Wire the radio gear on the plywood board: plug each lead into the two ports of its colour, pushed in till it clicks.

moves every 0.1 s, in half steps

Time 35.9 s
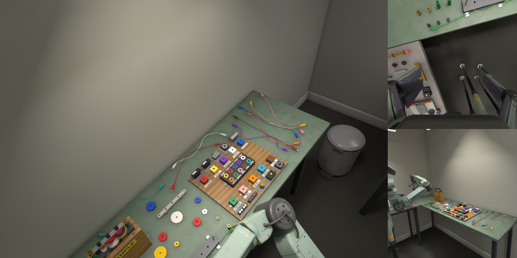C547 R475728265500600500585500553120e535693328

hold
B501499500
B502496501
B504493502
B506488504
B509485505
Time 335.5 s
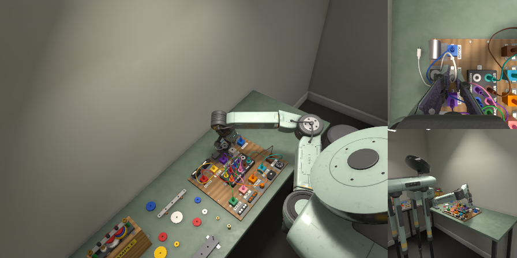C547 R516760456524594525572500431011e590706422

R500508500496500505500
R500516500492500507500
R502522501
R500520500
R500516500
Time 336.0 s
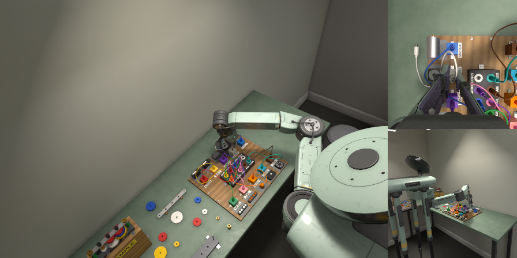C547 R516763456522595522572500431011e591709422

R500512500
R500512500
R500512500
R500514500
R502516501
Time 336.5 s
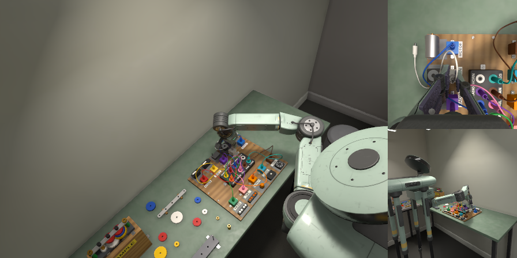C547 R516766456521595522572500431011e591710422

R502520501
R502522501
R502526501
R502526501
R502522501
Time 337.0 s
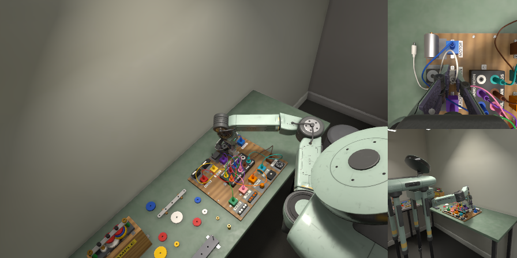C547 R516767456521595522572500431011e591711423

hold
hold
R502512501
R500504500497500500510
R500504500499500502506
R500502500500500500500
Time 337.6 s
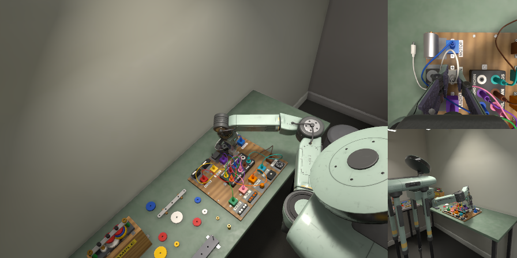C547 R516768456521595522572500431017e592711423

hold
R500492500
R502464501500504500500
R502430501499516502506
R501412498498546503500
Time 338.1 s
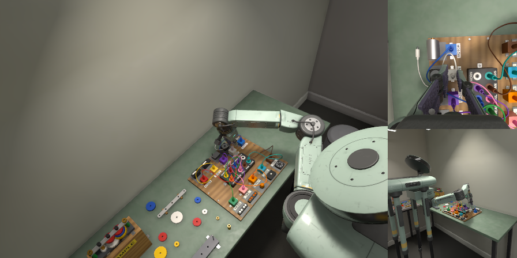C547 R517758456522596520566500425021e591707422

R500414497495576506500
R499420502494592508500
R497426508497596508500
R490440520499594507500
R484452533501596508500
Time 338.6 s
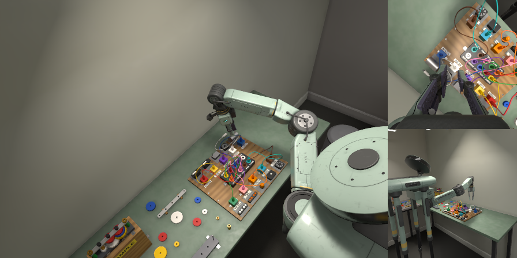C547 R515739459522598498491500400023e582698421

R480468545501594508500
R475480552504594508500
R472492556505596506500
R473500558508594506500
R473510558508596506500
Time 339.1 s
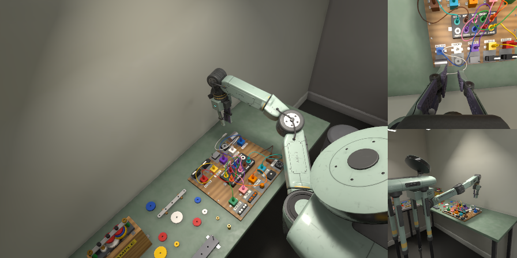C547 R509735473508599488419499441023e570697422

R473518555509594505500
R475532552510594503500
R480544542512594501500
R487558530511594499500
R492568519510594497500
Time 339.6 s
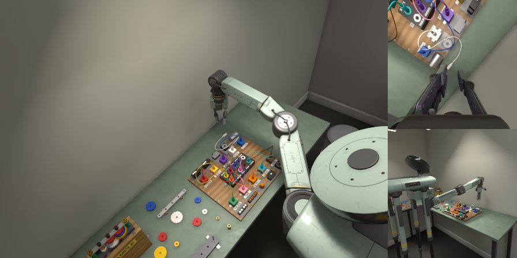C547 R504746483499600494402500521023e566701424

R497578510510594497500
R499584504508592496500
R500576500505564496500
R498564499502534497500
R500538500501512498500
